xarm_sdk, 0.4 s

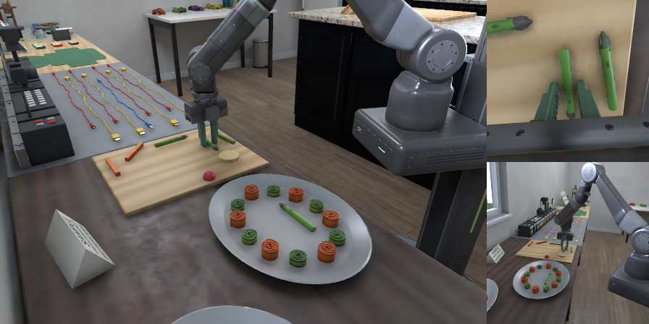R 601 -125 24, 0 0 -100, -91 -41 1, 24. Camera 631 793 461, -12 -87 -49, -99 15 -2
arm.set_servo_cartesian([600.6, -124.9, 24.4, 179.7, 0.0, -65.9])
arm.set_gripper_position(183)

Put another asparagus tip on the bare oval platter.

arm.set_servo_cartesian([600.6, -124.2, 24.8, 180.1, -0.2, -65.9])
arm.set_gripper_position(160)
